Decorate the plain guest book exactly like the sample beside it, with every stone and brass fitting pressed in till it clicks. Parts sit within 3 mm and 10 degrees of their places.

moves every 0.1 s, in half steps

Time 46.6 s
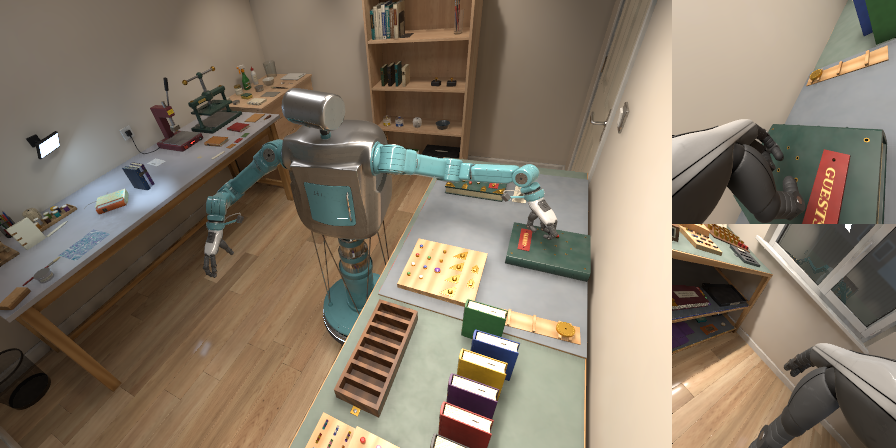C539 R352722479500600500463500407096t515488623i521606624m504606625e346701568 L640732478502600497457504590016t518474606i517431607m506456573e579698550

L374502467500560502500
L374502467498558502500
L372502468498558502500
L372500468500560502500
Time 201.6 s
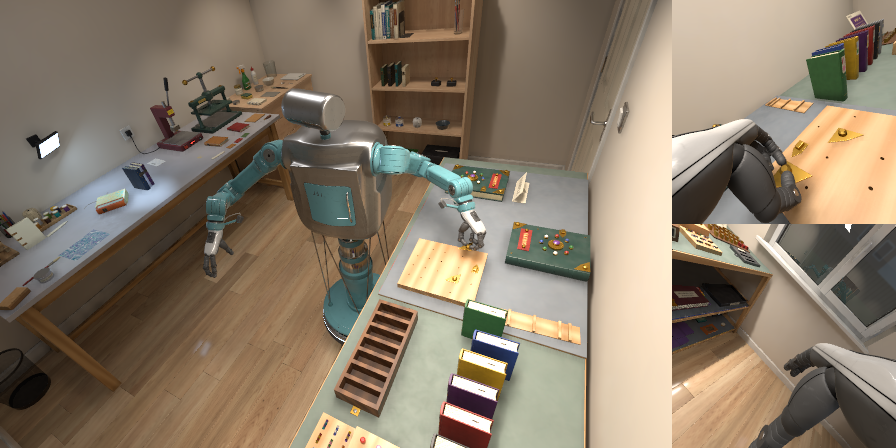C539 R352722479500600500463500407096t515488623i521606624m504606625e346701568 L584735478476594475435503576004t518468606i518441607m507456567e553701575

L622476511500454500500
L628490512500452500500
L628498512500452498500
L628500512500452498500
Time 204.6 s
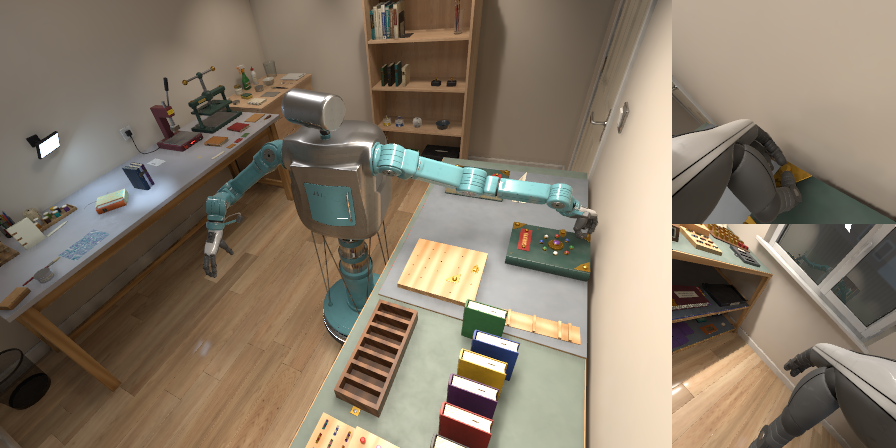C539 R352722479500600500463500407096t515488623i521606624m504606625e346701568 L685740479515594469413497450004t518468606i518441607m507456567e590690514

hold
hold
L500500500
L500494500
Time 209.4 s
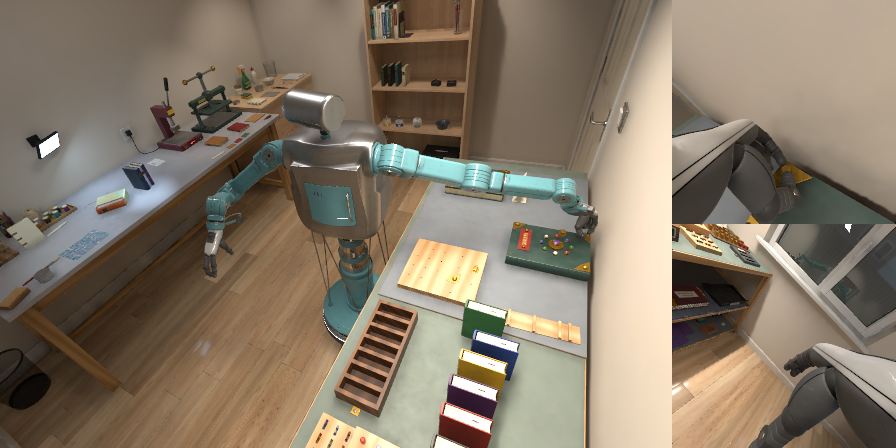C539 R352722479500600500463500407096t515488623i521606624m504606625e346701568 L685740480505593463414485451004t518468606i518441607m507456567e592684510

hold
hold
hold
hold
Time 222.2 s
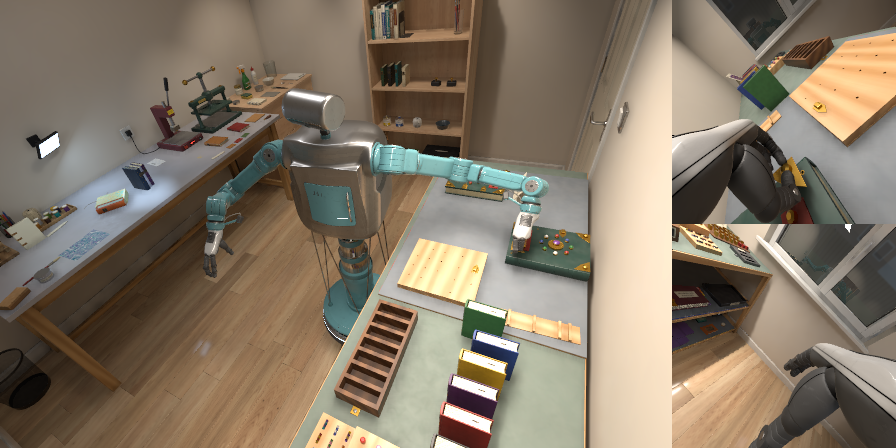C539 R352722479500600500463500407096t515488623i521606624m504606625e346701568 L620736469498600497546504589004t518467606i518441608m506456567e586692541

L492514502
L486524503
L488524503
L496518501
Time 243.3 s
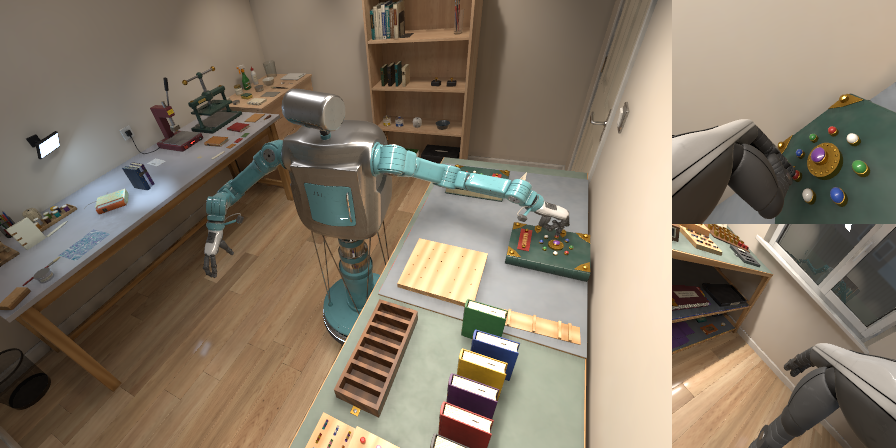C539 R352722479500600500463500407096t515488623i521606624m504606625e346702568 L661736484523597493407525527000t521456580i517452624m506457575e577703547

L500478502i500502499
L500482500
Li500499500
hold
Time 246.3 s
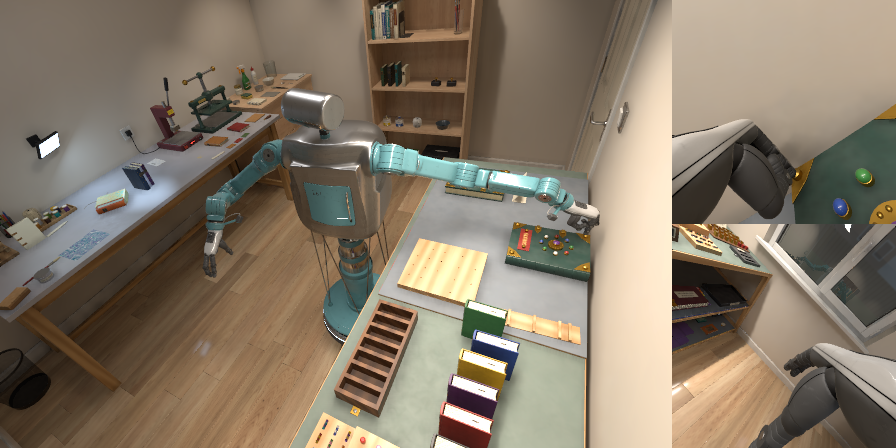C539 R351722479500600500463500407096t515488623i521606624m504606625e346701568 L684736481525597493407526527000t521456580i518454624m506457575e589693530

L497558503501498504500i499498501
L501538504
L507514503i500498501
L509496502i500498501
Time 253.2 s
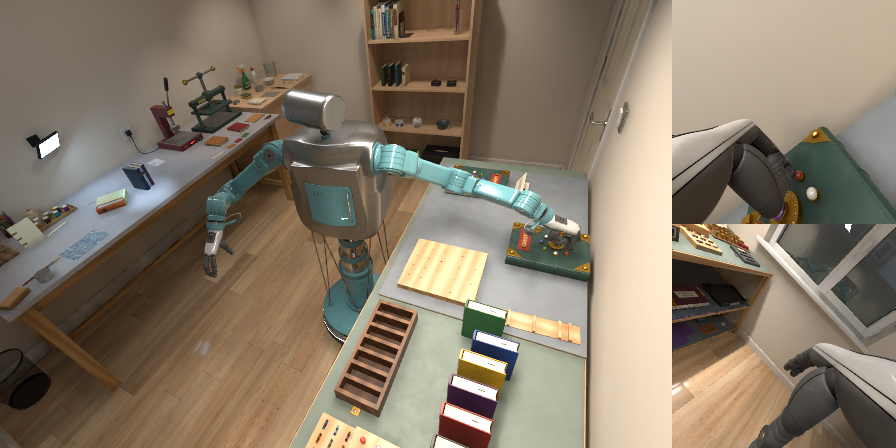C539 R352722479500600500463500407096t515488623i521606624m504606625e346701568 L658734463523597492409524533000t521456580i518453624m506457575e583701535

L441494503e482512531
L453512502i500501500
L482520500i500498501
L496530501
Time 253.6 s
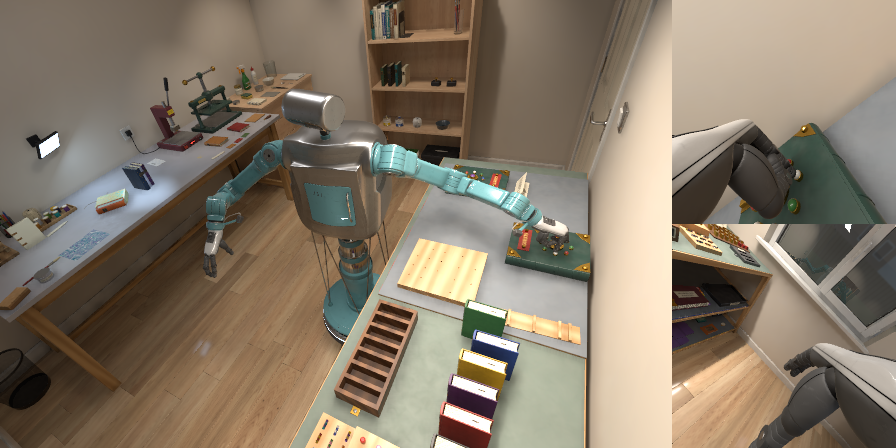C539 R352722479500600500463500407096t515488623i521606624m504606625e346701568 L650736464523597492409525533000t521456580i517453624m506457575e580703539

L497538503i500498501
L495548505
L495554505
L501534504
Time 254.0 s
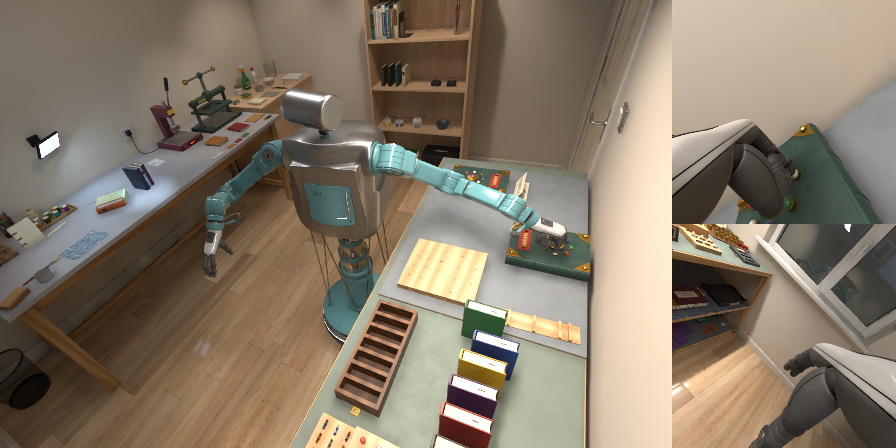C539 R351722480500600500463500407096t515488623i521606624m504606625e346701568 L650736464526596490410528532000t521456580i517449625m506457575e579705539

L505508503
L509492502i500504499
L508478508i500503499
L522474540500498502500i500502499e505480523
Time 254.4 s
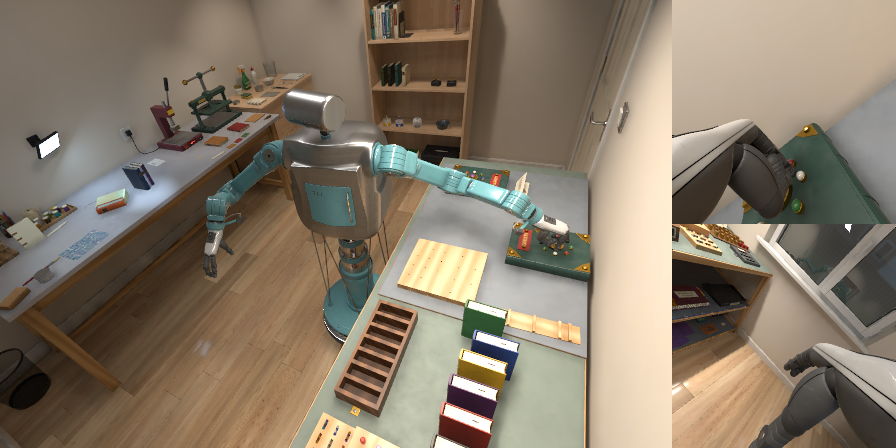C539 R352722479500600500463500407096t515488623i521606624m504606625e346702568 L651733465523597492409524532000t521456580i517453624m506457575e580704539

L534482568500496500500i500499500e498480537
L529500557500496500500
L511516522i500499500
L498528502i500501500
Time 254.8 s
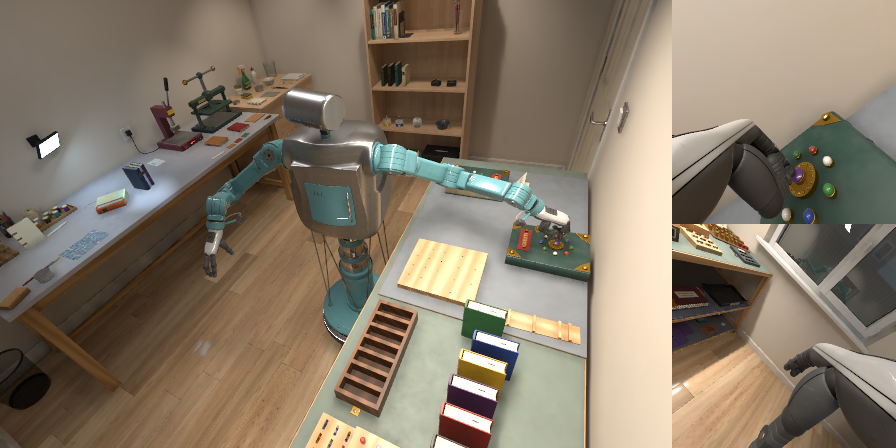C539 R352722479500600500463500407096t515488623i521606624m504606625e346701568 L656733474523597492408525531000t521456580i517452624m506457575e579701544

L494538501i500501500
L493550506
L495556505
L501536504i501503499
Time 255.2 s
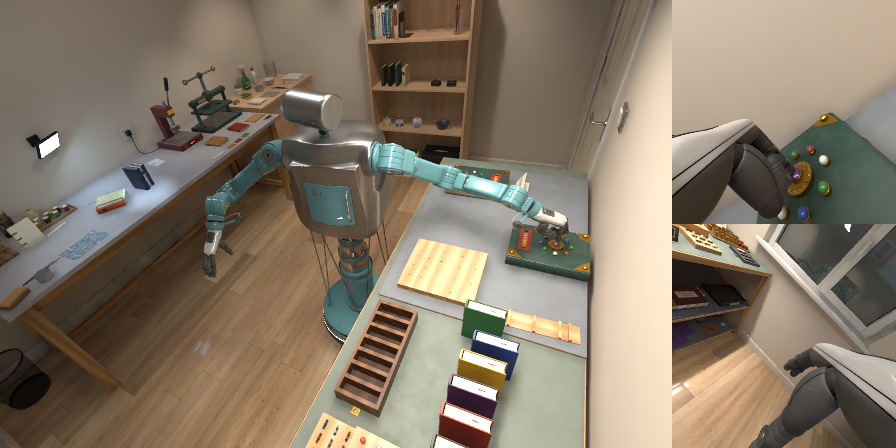C539 R351722480500600500463500407096t515488623i521606624m504606625e346701568 L655734474526596490409528531000t521456580i517448626m506457575e578703545

L505512503
L507494503i501505499
L502480502
L500480502i500503499
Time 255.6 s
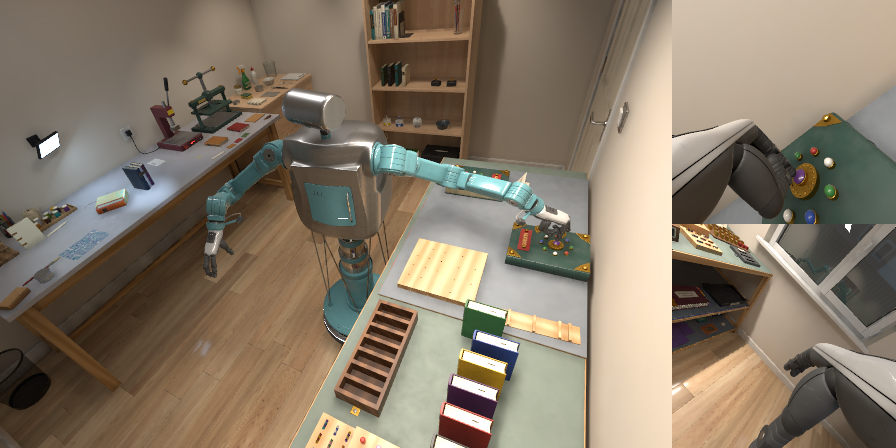C539 R352722479500600500463500407096t515488623i521606624m504606625e346701568 L656732474523597492408524530000t521456580i518453624m506457575e579702544

Li499500500
Li500499500
hold
hold
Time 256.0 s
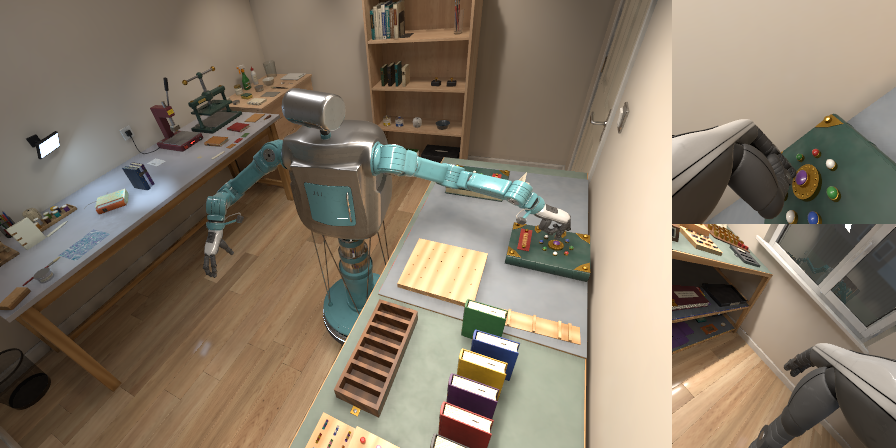C539 R352722479500600500463500407096t515488623i521606624m504606625e346701568 L656731475523597492408524531000t521456580i518455624m506457575e580701544

hold
Li499498501
hold
hold
L461510519500498500500i500498501e479510532
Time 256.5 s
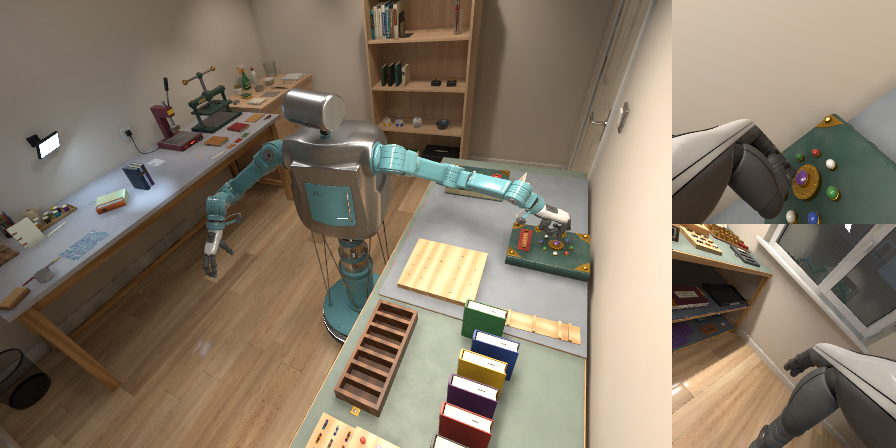C539 R352722479500600500463500407096t515488623i521606624m504606625e346701568 L655731475523597492408524530000t521456580i517454624m506457575e580701544

L428520535
L441524530
L476524512
L494532501
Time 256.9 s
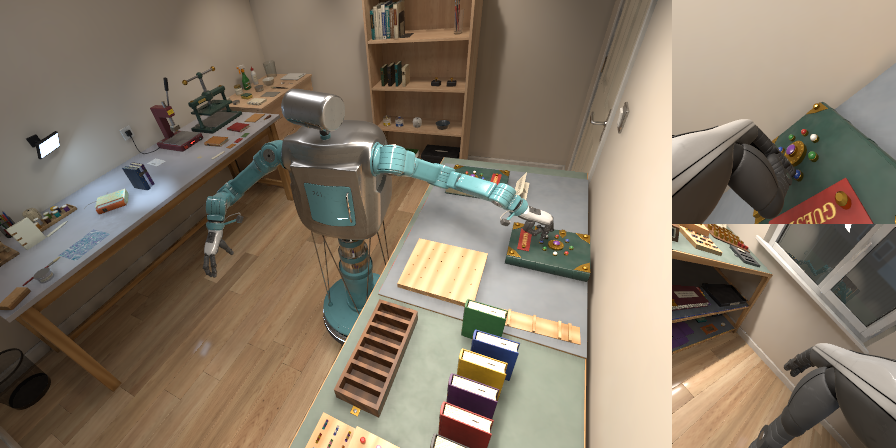C539 R352722479500600500463500407096t515488623i521606624m504606625e346701568 L646736480524597492408525530000t521456580i517452625m506457575e573705552

L496538501
L493548504
L495554503
L500534502i500503499
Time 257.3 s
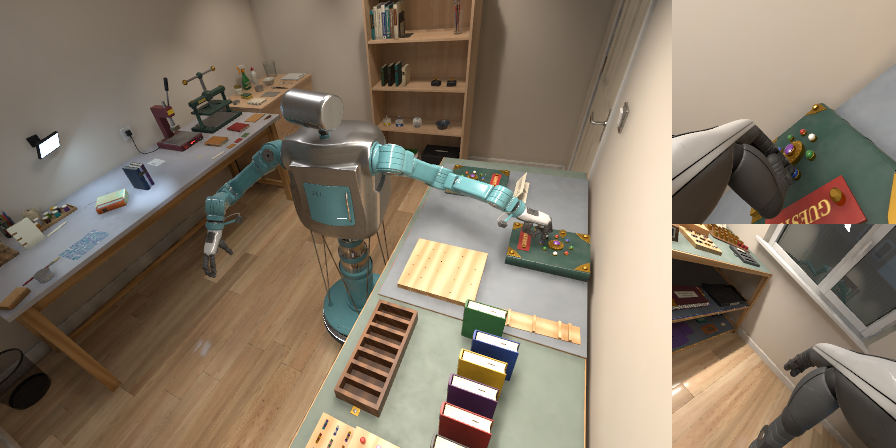C539 R351722480500600500463500407096t515488623i521606624m504606625e346701568 L645736480526596491409528530000t521456580i517449626m506457575e571707552

L505510503
L506494501
L503482495i501504499
L499482467500502500500i500503499e522488481
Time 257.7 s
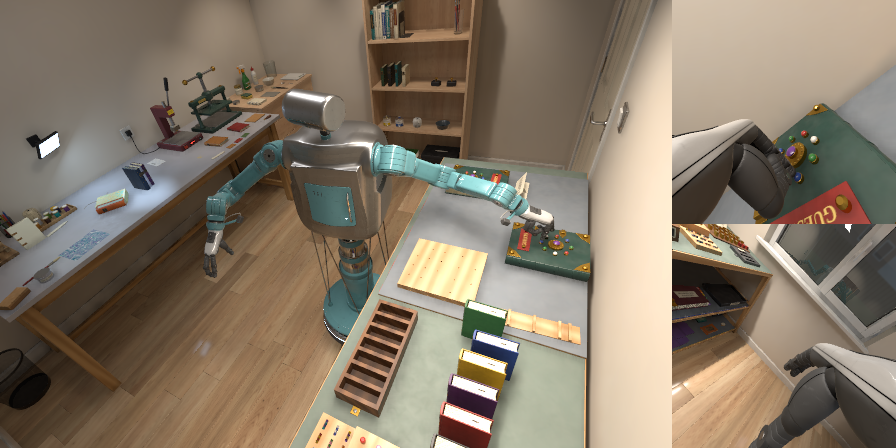C539 R352722479500600500463500407096t515488623i521606624m504606625e346702568 L646734479523597492408524530000t521456580i517453624m506457575e573705552

L497494441500504500500i500501500
L497510451500504500500i500499500
L497520480
L496528501
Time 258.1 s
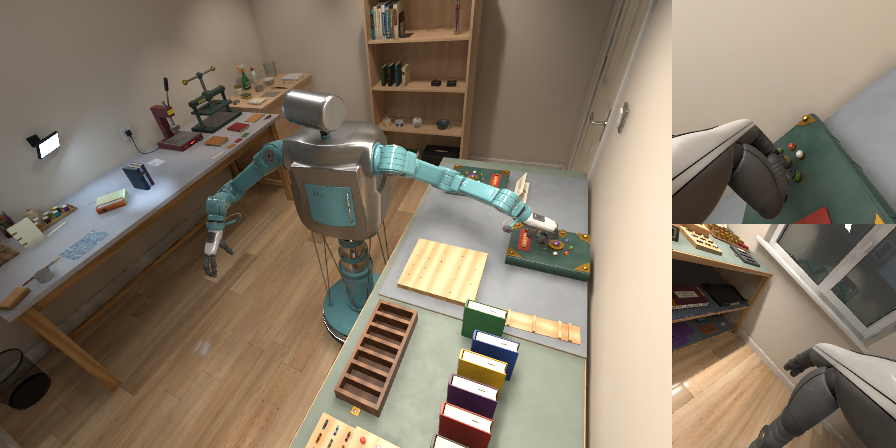C539 R352722479500600500463500407096t515488623i521606624m504606625e346702568 L645736471523597491409525532000t521456580i518454624m506457575e576705546

L495536503
L495550505
L495556505i499498501
L499536506
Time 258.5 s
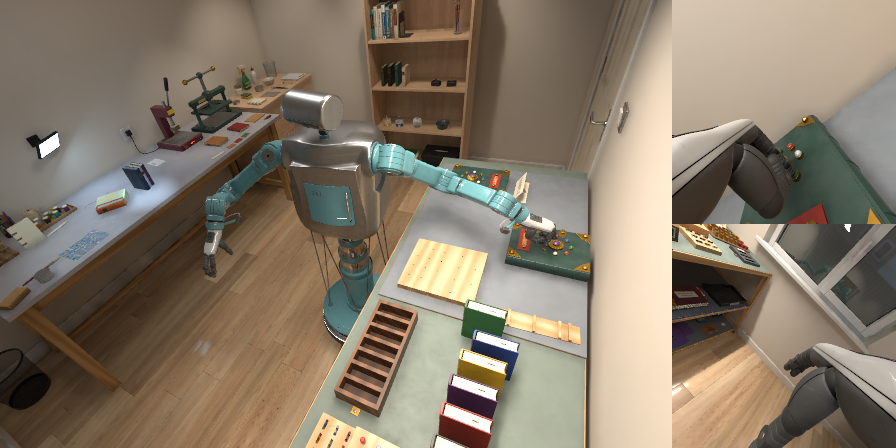C539 R351722480500600500463500407096t515488623i521606624m504606625e346701568 L644736471526596489409528532000t521456580i517450625m506457575e574707546

L505512505i500498501
L509494504i500501500
L501482504i500501500
L470476511
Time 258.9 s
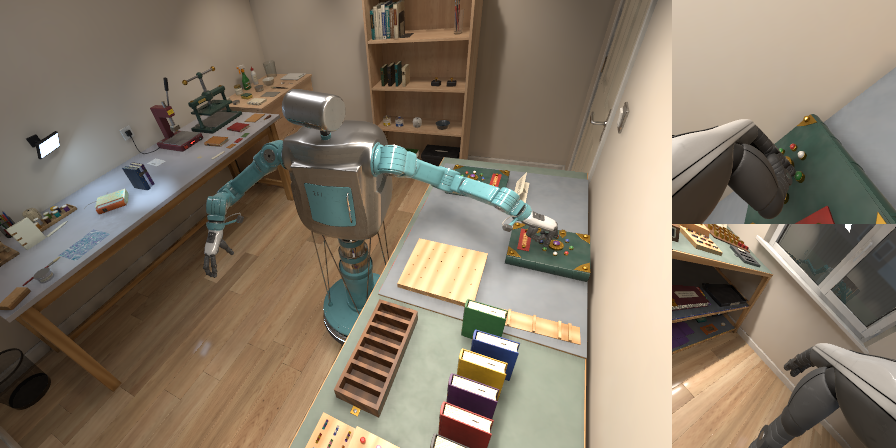C539 R352722479500600500463500407096t515488623i521606624m504606625e346702568 L644734471523597491408525532000t521456580i517452625m506457575e576706546

L440482518e479500534
L427496521
L429508520
L454518513500502502500
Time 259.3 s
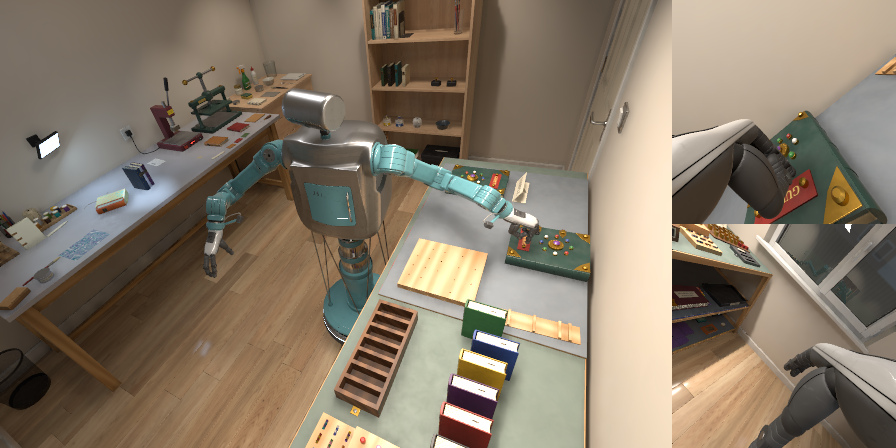C539 R352722479500600500463500407096t515488623i521606624m504606625e346701568 L630734476523597492408525532000t521456580i517453624m506457575e569707554

L482524504
L496530501
L496538501
L495552503
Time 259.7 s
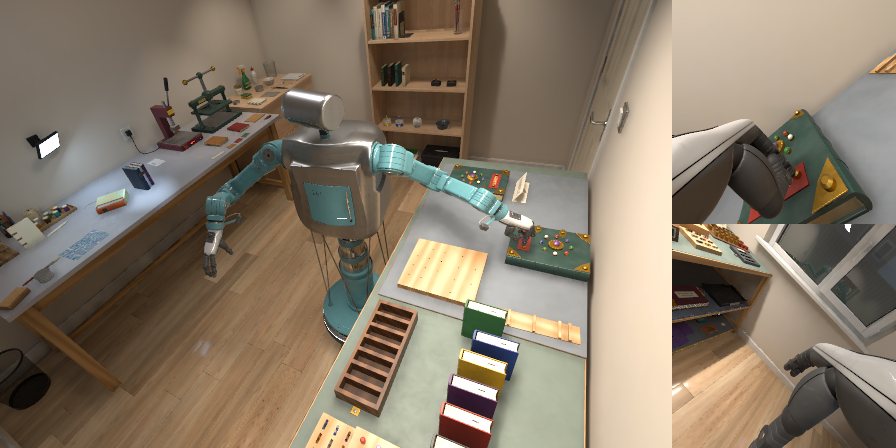C539 R351722479500600500463500407096t515488623i521606624m504606625e346701568 L628735476525596490409527532000t521456580i517452625m506457575e567709555

L497558503i500499500
L500538502
L506514499506498509500i500499500
L508496498e518486498
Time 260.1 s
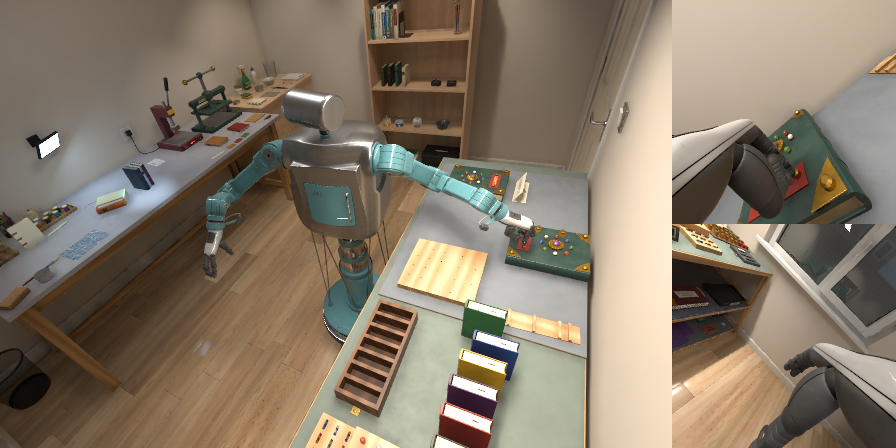C539 R352722479500600500463500407096t515488623i521606624m504606625e346701568 L628735476524597491409526532000t521456580i517452625m506457575e566710555

L502482498i500499500
L479478490500502502500
L457486483500504500500i500498501
L446500480500504500500i500498501
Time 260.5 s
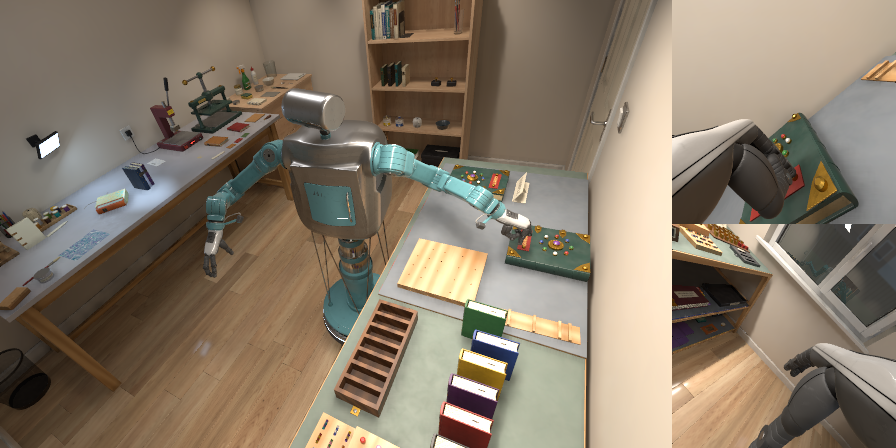C539 R352722479500600500463500407096t515488623i521606624m504606625e346701568 L623732474523597491409524534000t521456580i518453624m506457575e568708554

L448512479500504500500
L466518487
L487524495
L496530501
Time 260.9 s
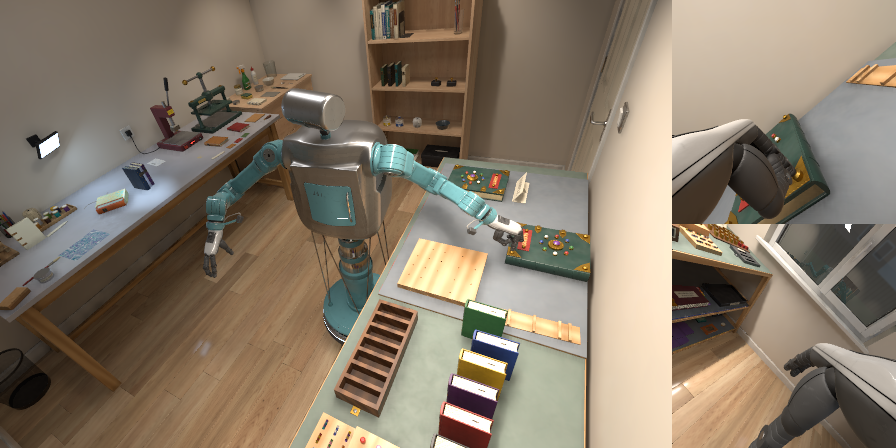C539 R352722479500600500463500407096t515488623i521606624m504606625e346701568 L617735471523597490410525535000t521456580i518452625m506457575e565711554

L497538503e489506507
L495552503i500501500
L497558503
L500540502i500503499
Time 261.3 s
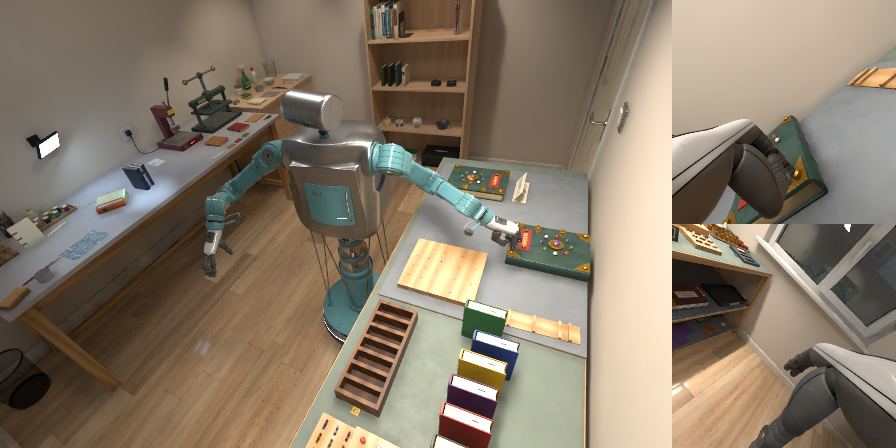C539 R351722480500600500463500407096t515488623i521606624m504606625e346701568 L616736472526596488411529535000t521456580i517449625m506457575e563712555

L508514500
L510496500i501506498
L506484501i501505498
L502482500
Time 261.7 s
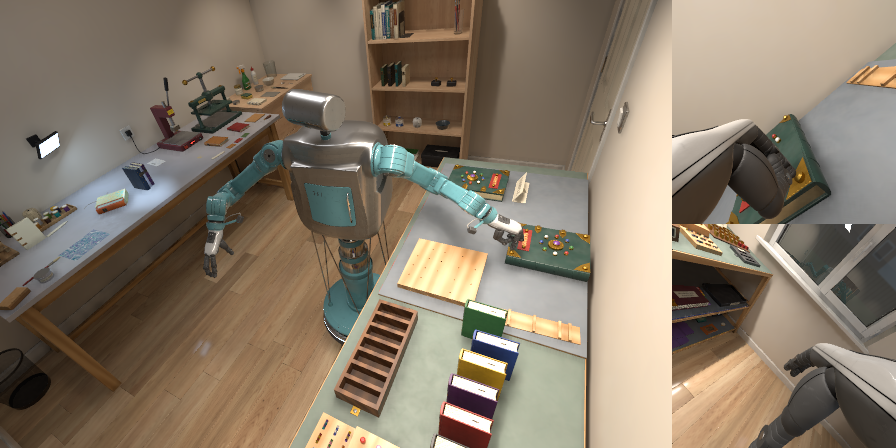C539 R352722479500600500463500407096t515488623i521606624m504606625e346702568 L617734471523597491410524535000t521456580i518454624m506457575e565711554

Li500499500
Li499498501
hold
Li500499501
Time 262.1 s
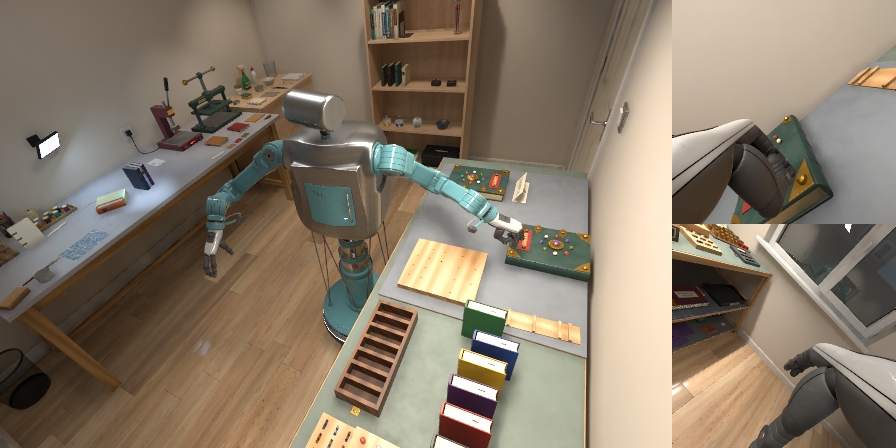C539 R352722479500600500463500407096t515488623i521606624m504606625e346701568 L617733471522597491410524535000t521456580i517452625m506457575e566711553

hold
hold
L500488500
L500474502
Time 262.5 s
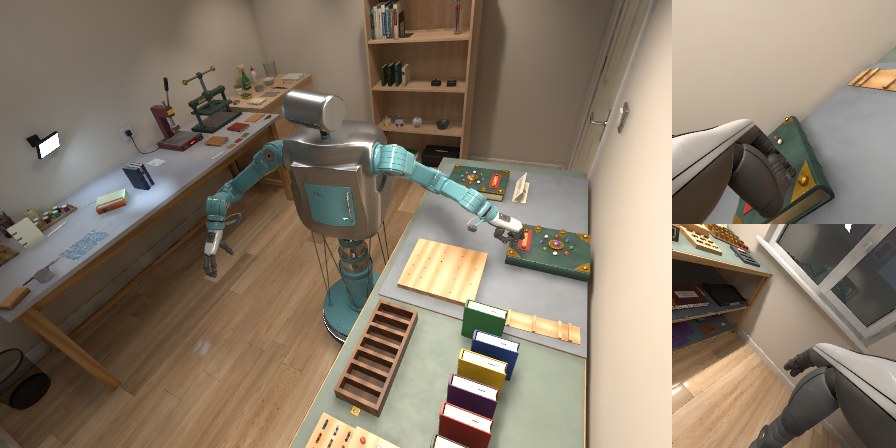C539 R352722479500600500463500407096t515488623i521606624m504606625e346701568 L617732471522597491410524535000t521456580i518453624m506457575e566711553

L503456505500498500500e520480499
L509440512500494500500
L522430534500490500500
L535432556500488500500
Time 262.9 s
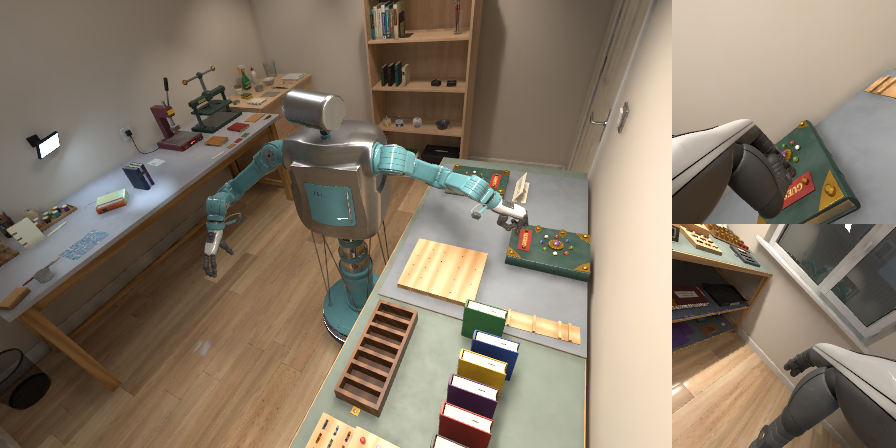C539 R352722479500600500463500407096t515488623i521606624m504606625e346701568 L620719476523597492408524530000t521456580i518453624m506457575e570706554

L549452573502486500500
L555474580502484500500
L547490571500484500500e487486532
L535498556500486500500
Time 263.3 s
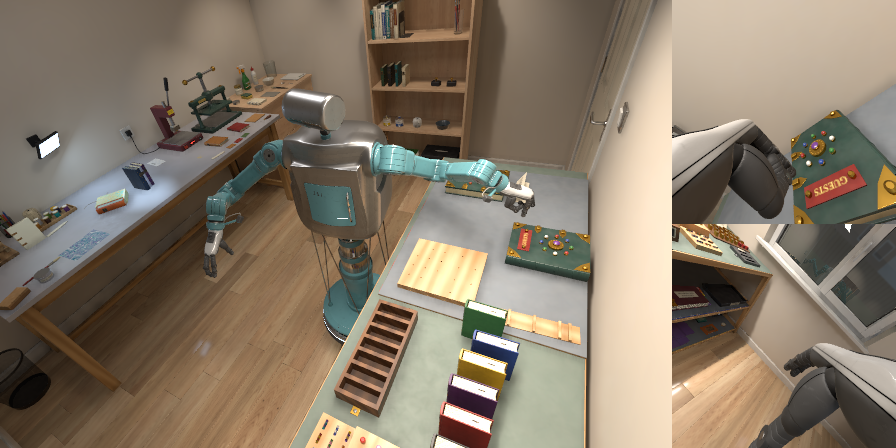C539 R352722479500600500463500407096t515488623i521606624m504606625e346701568 L631714491523597495405524520000t521456580i518453624m506457575e569703560

L525500537500488500500
L518500523500492500500
L509500510
hold
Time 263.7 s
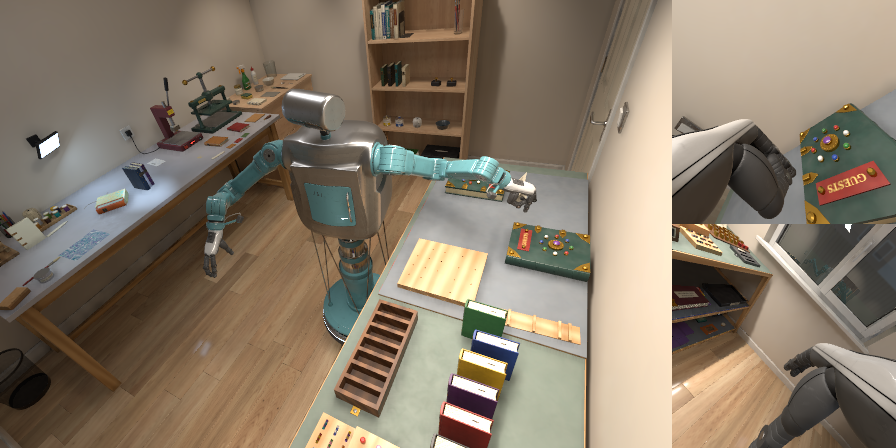C539 R352722479500600500463500407096t515488623i521606624m504606625e346701568 L634713496523597496404524516000t521456580i518453624m506457575e568702561

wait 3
Lt500499502i499496501
Lt499501516i498481504m500499511
Lt497517537i497461504m498485534
Lt495546541i500451501m498463547
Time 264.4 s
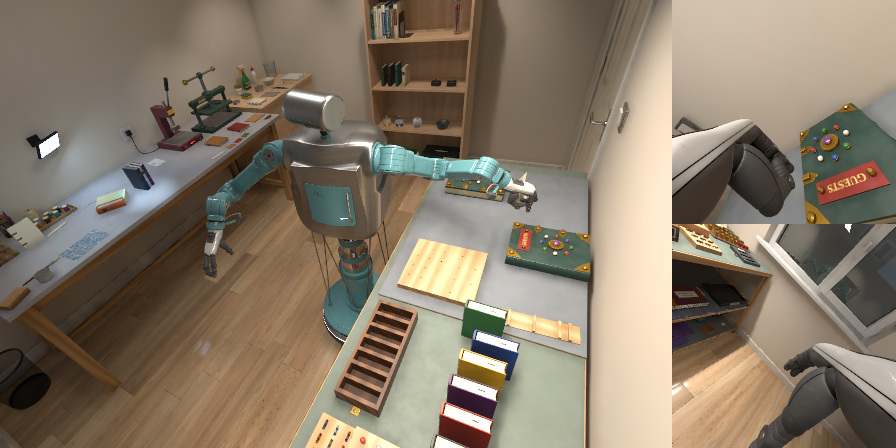C539 R352722479500600500463500407096t515488623i521606624m504606625e346701568 L634714496523597496404524516000t520458598i516438628m506455589e568702561

Lt496551526i505458497m498443537
Lt497540506i503474495m499457516
Li504488497m501473502
Lt500507498m501488499
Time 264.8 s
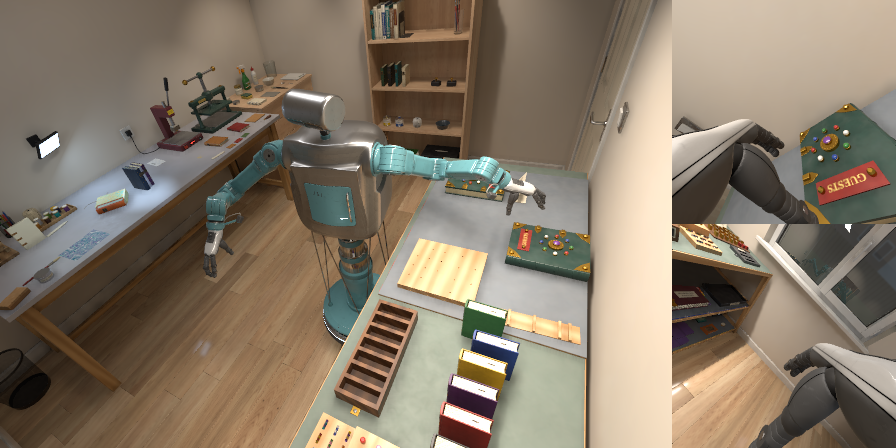C539 R352722479500600500463500407096t515488623i521606624m504606625e346701568 L634714496523597496404524516096t515509624i519397625m504401626e568702561

Lt500503499i502497499
hold
hold
hold
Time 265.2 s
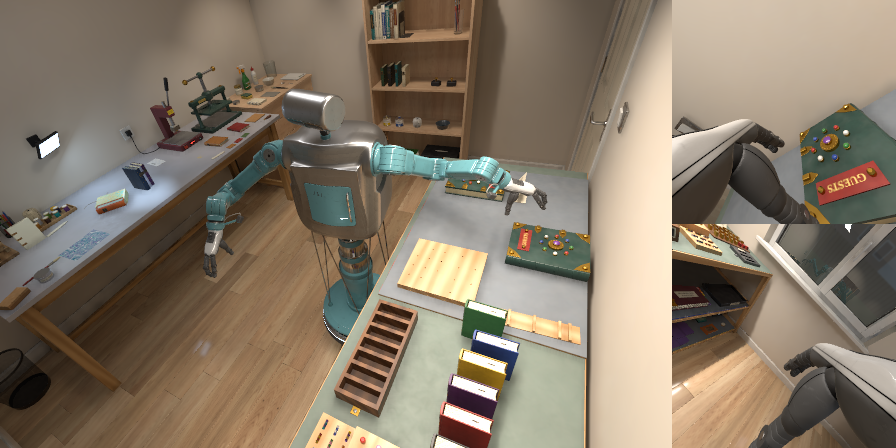C539 R352722479500600500463500407096t515488623i521606624m504606625e346701568 L634714496523597496404524516096t515512623i521396625m504394625e568702561

hold
hold
hold
hold
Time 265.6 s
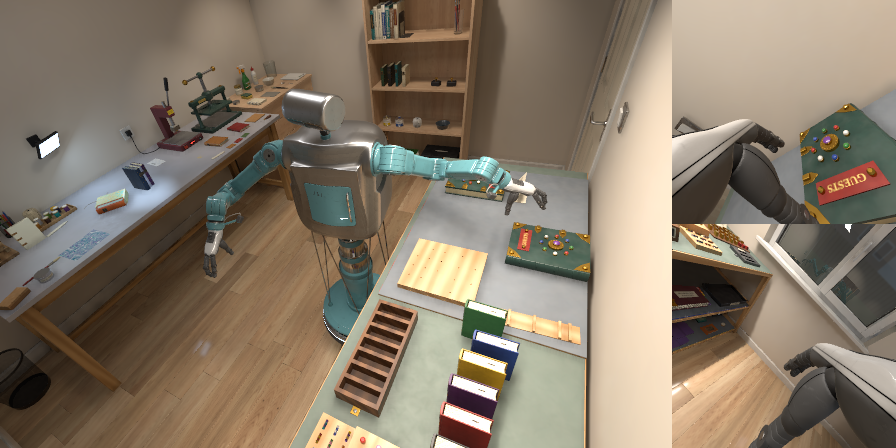C539 R352722479500600500463500407096t515488623i521606624m504606625e346701568 L634714496523597496404524516096t515512623i521396625m504394625e568702561

hold
hold
hold
hold
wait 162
done
